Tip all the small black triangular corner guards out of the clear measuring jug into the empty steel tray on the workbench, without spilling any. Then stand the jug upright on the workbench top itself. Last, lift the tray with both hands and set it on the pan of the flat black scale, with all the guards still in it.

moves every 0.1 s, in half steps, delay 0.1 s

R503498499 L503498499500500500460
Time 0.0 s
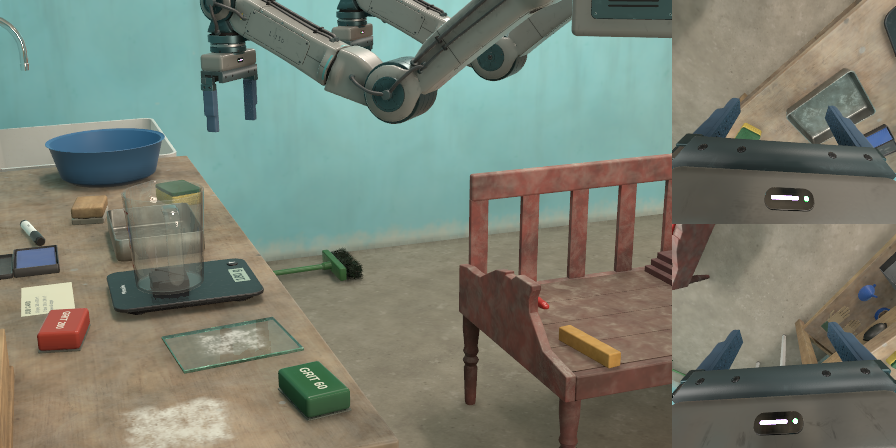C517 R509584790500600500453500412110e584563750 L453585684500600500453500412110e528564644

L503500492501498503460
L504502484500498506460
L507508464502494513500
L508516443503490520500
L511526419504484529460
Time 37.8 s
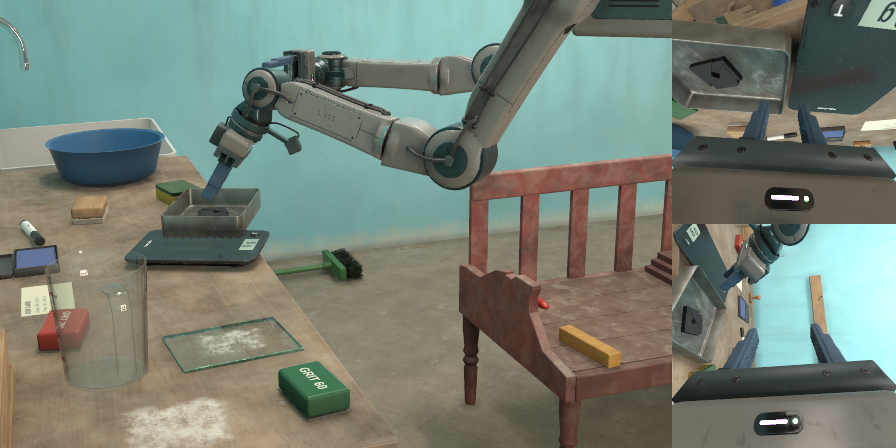C517 R466573723443500418500400500066e582569734 L443613669448585505490500401036e550587626

R503510499e497508503
R504516499e497516503 Le492516505
R504520499e497520503 Le492520505
R504526499e497524503 L503494499e490522505
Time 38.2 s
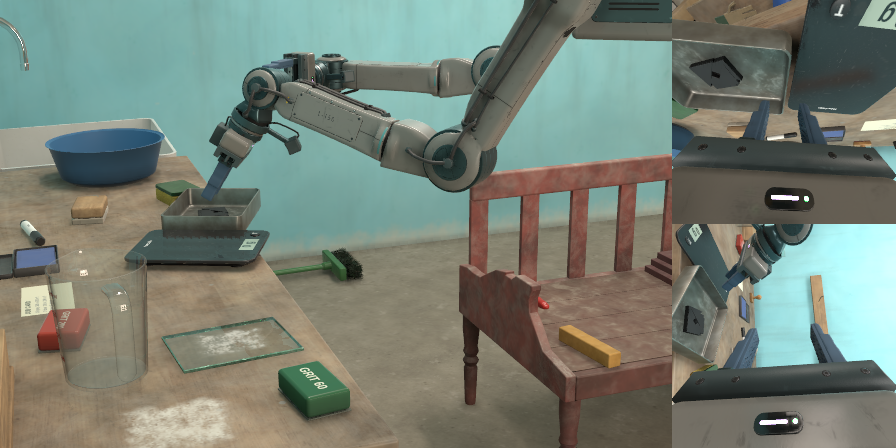C517 R466574723443500418500400500066e582570734 L443613669448585505490500401036e550589626

R502530501e497528503 Le489526507
R502534501e494534504 Le487530506
R502538501e494538504 Le485534507
R503544499e497542503 Le484536509
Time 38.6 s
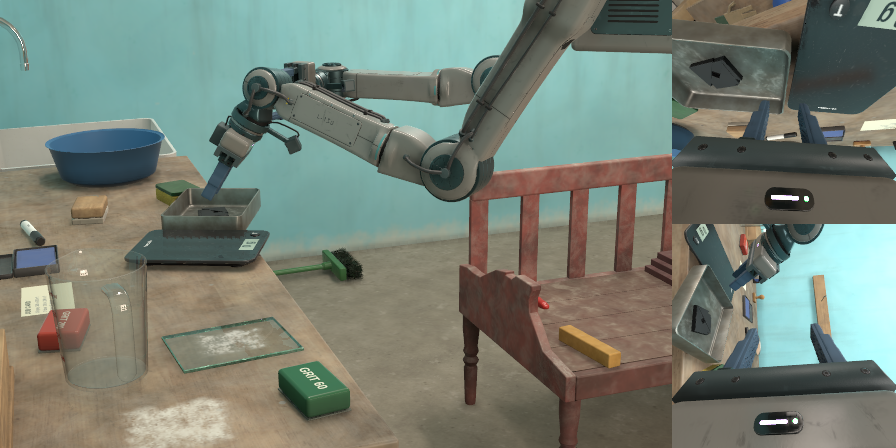C517 R466579723443500418500400500066e582575734 L443613669448585505490500401036e549593626

R504548499e497546503 Le481538510
R504550499e497548503 Le481540510
R504552499e497550503 L502496501e481540510
R502554501e496550505 Le479540511
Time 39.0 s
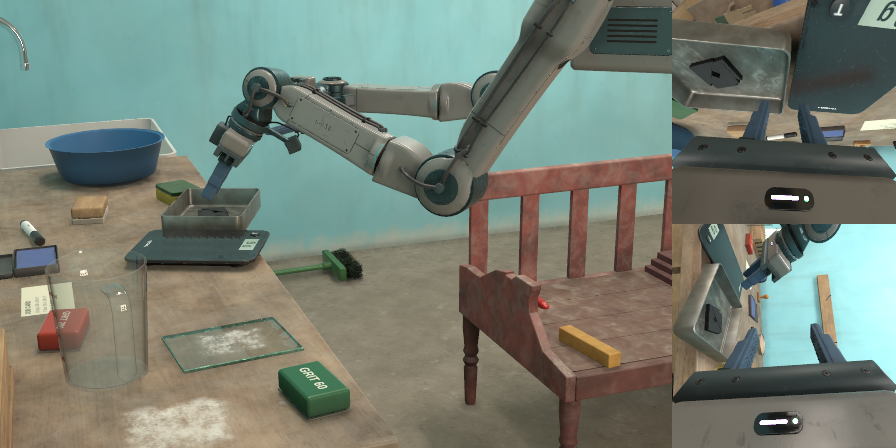C517 R466588723443500418500400500066e582585734 L443612669448585505490500401036e546601627

R502558501e496552505 Le479540511
R502560501e496552505 Le479542511
R503560499e497554503 Le479540511
R503558499e497552503 Le476540513
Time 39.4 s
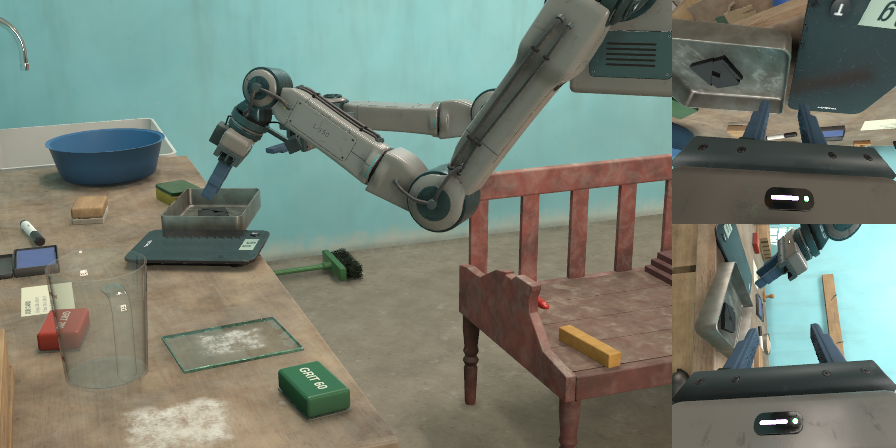C517 R466597723443500418500400500066e582592734 L443612669448585505490500401036e543606629

R504558499e497554503 Le476538513
R504558499e497552503 Le476538513
R504558499e497552503 Le476536513
R502556501e497550503 Le476536513
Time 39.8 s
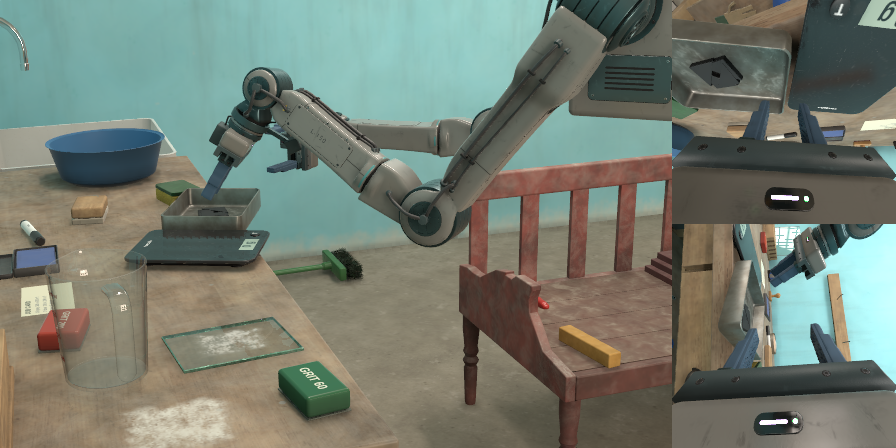C517 R466608723443500418500400500066e582603734 L443612669448585505490500401036e539614630

R502552501e497552503 Le476536513
R502548501e497554503 Le476534514
R503546499e497554503 L503498499e476534514
R503542499e497552501 Le476532513
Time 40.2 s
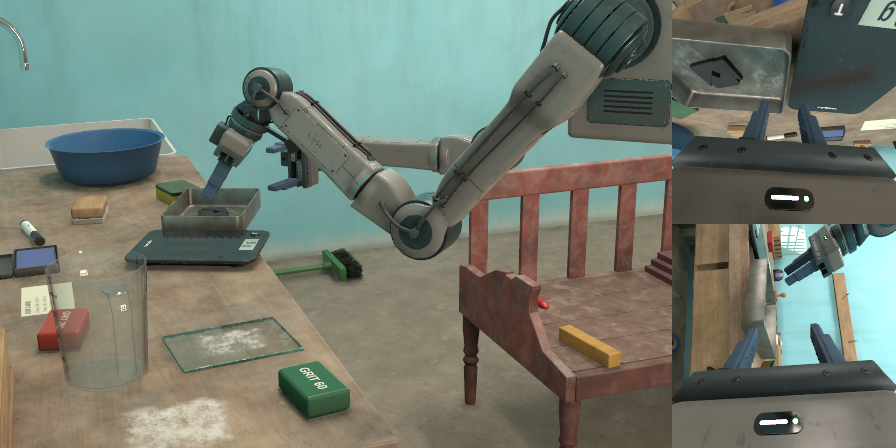C517 R466616723443500418500400500066e582610734 L443612669448585505490500401036e536618632

R503538499e497546501 Le479528511
R503534499e497536503 Le483522511
R504528499e497528503 L502498501e486518510
R504524499e497522503 Le488514509
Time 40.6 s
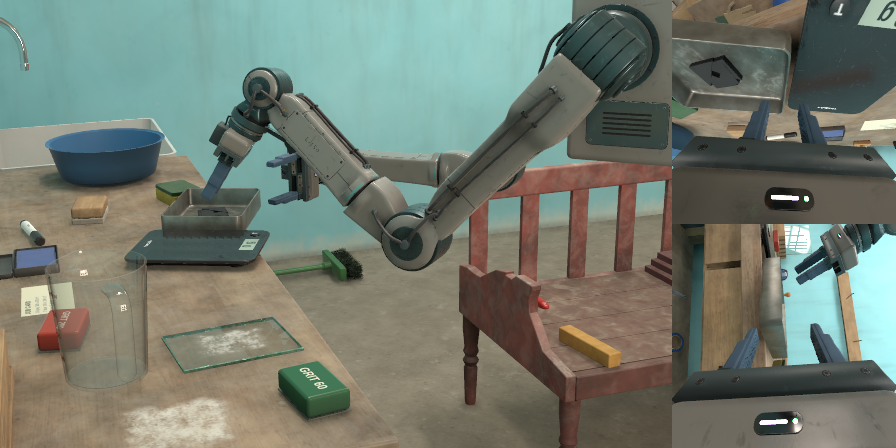C517 R466623723443500418500400500066e582620734 L443612669448585505490500401036e532624634

R504518499e497518503
R502514501e497512503
R502508501
hold
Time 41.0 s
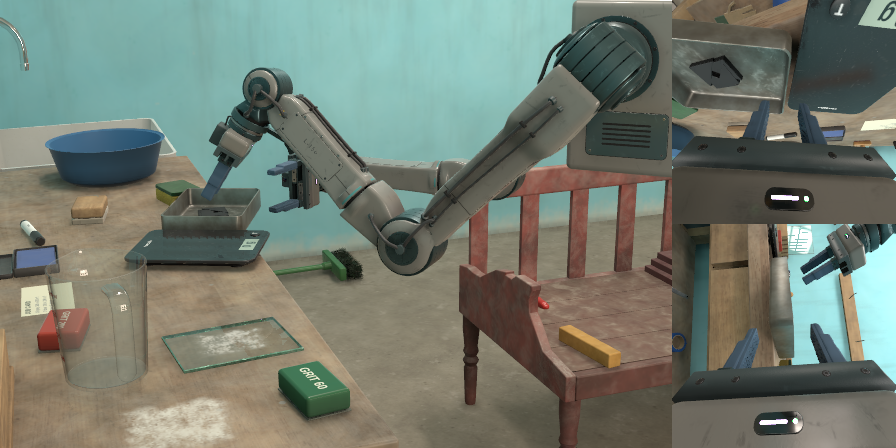C517 R466626723443500418500400500066e582623734 L443612669448585505490500401036e531625634

hold
hold
R499498496 L500504500
R495500490 L496510499
R486500480 L487522500
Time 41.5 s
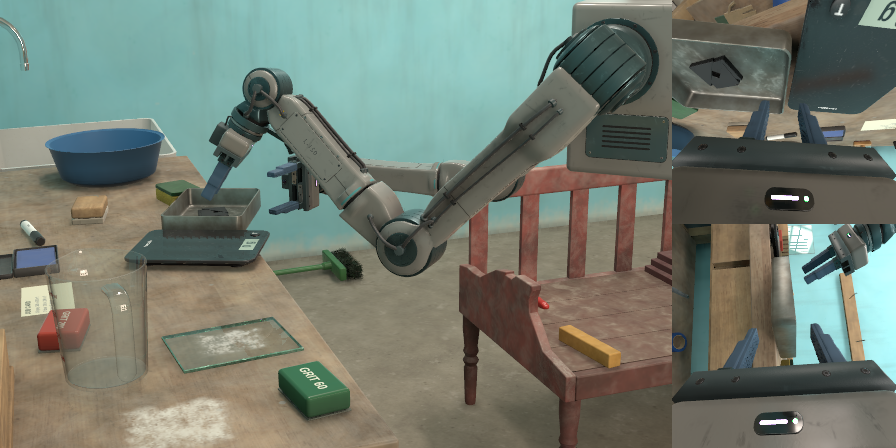C517 R466627722443500418500400500066e582623734 L443613669448585505490500401036e531626634

R479500469 L481530499
R472500460 L475542499
R470500455 L470546500
R472500456 L472546500499500502500
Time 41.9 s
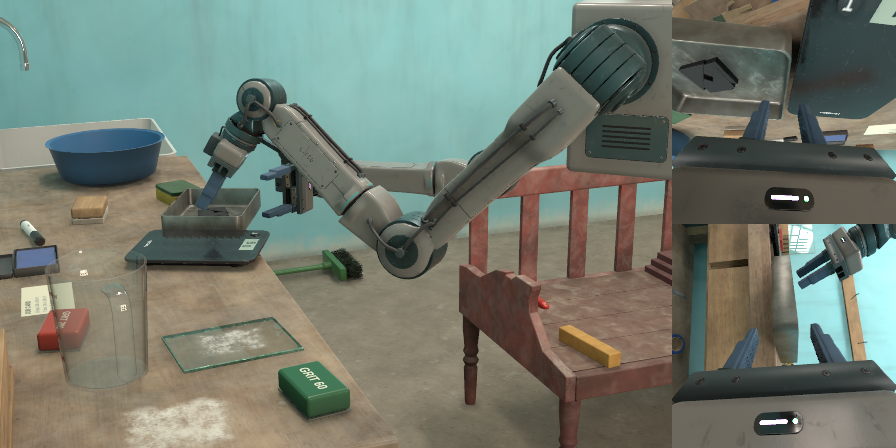C517 R462628717443500418500400500066e578620732 L439619669448585505490500401036e531627633

R476498461 L476538502
R483496470 L485526501
R490496481 L491516501
hold
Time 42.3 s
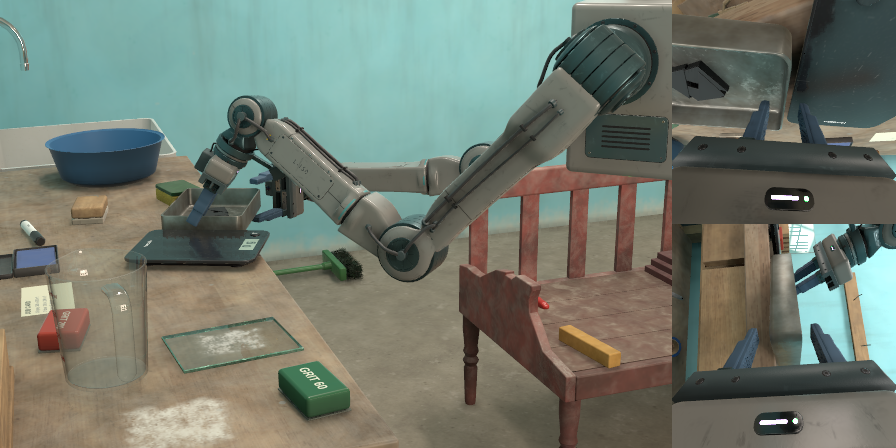C517 R458628712443500418500400500066e576617730 L435625669448585505490500401036e532627632

hold
hold
R503496499500500500460 L502498501500500500464
R503496499500500500460
R503496499500500500460
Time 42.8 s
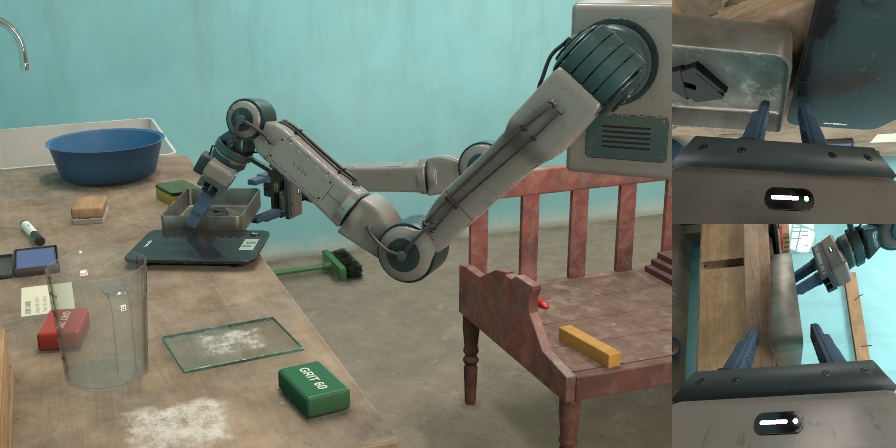C517 R458628711443500418500400500066e575616729 L435625669448585505490500401036e532627632

R504496499500500500460
R504498501500500500460
hold
R504498501
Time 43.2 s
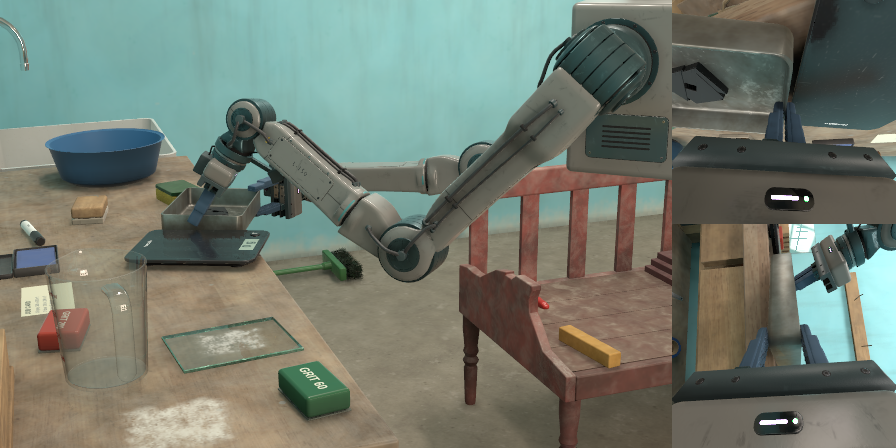C517 R458628711443500418500400500040e575616729 L435625669448585505490500400002e532627632

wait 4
R504490501 L503490499
R504482501 L503480499
R504464501 L503462499
R504446499 L503446497
R503438491500498500500 L505436487500498500500
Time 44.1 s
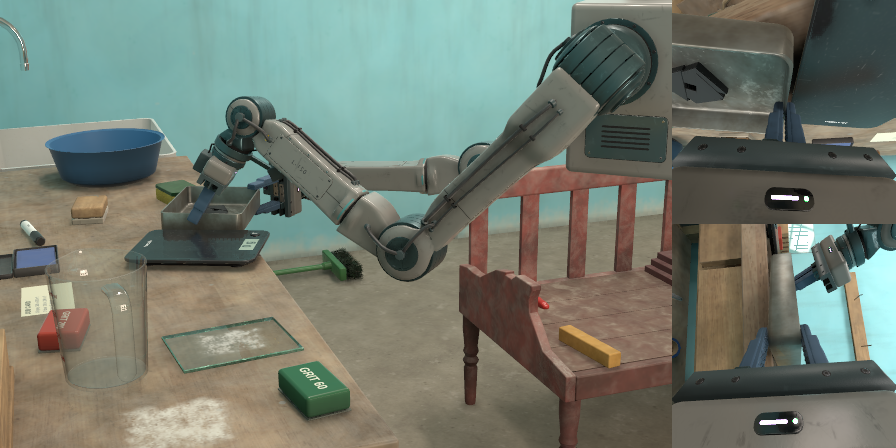C517 R457626711443500418500400500040e575617729 L435624669448585505490500400002e531626632

R502438477500496500500 L505436474500496500500
R500450460499494502500 L506448453500494500500
R498464442499492502500 L509462435502492501500
R495480426500488500500 L511478417502490501500
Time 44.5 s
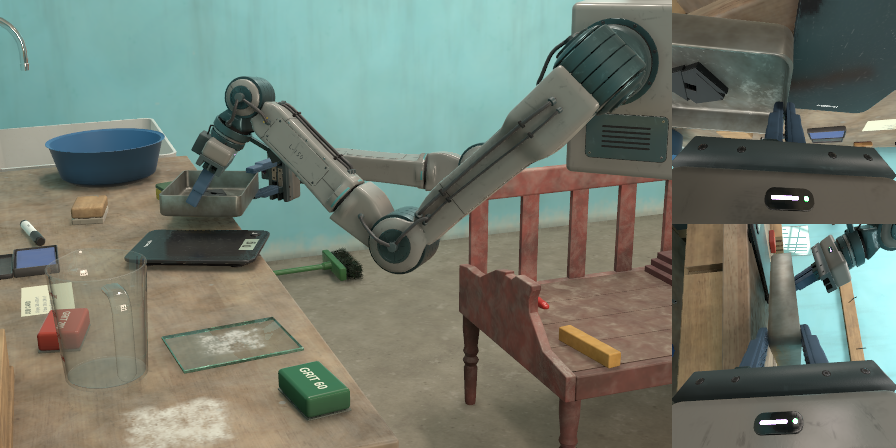C517 R457617707445500417500400500040e574616725 L435614665448585503492499400002e527623629

R495488415502486501500 L513488407502488501500
R496496413500486500500 L514496403500486500500
R496504413500486500500 L514502405499488502500
R496510418500488500500 L514508409499488502500
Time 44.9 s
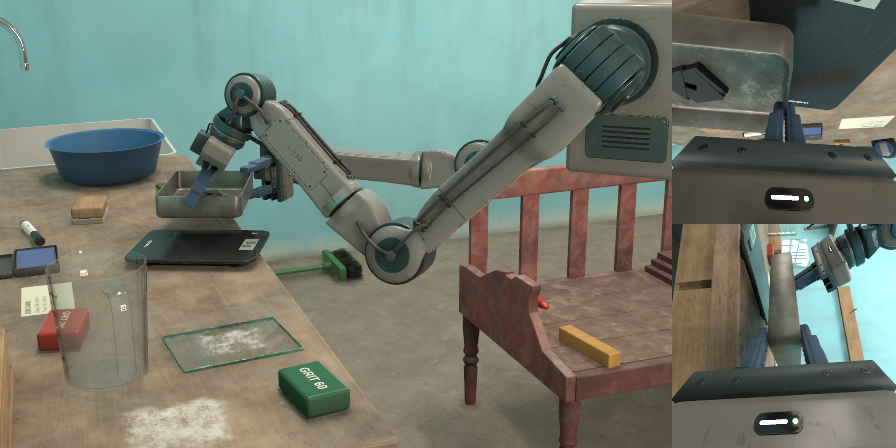C517 R456615696450500414500400500040e572614721 L436613652448585501498500400002e526625620

R497516422500488500500 L512514415499488502500
R498522431500490500500 L511520423499490502500
R499526440500490500500 L511524434499492502500
R501526458 L509524452499494502500
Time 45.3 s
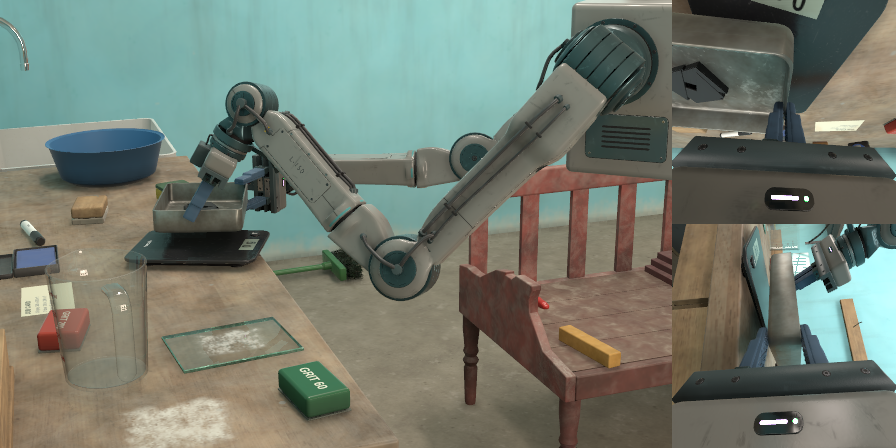C517 R454618682456500410500400500040e567608716 L438616637448585497506500400002e528627603

R501524473 L507522469
R503518486 L506516485
R504512495 L505512493
hold
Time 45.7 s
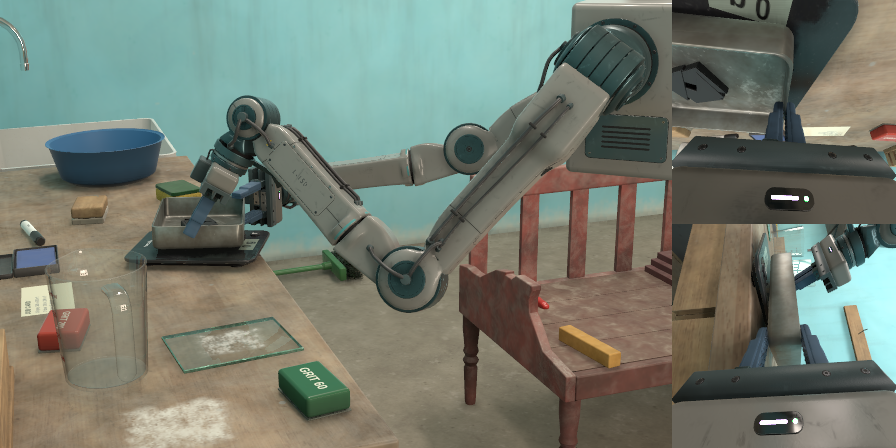C517 R454623677458499409500400501040e565604716 L439620632448585495508499400002e530629598

hold
hold
hold
R504500501500500500510
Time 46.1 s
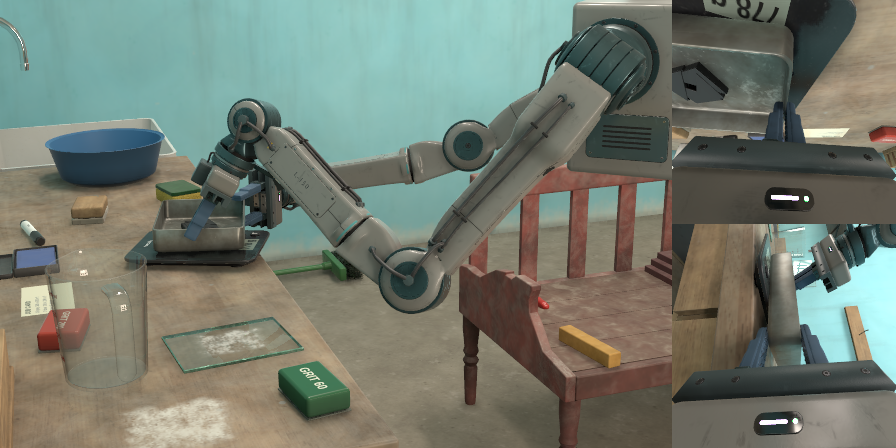C517 R454623677458500409500400500040e565603716 L439621632448585495508500400002e530629598

hold
hold
hold
hold
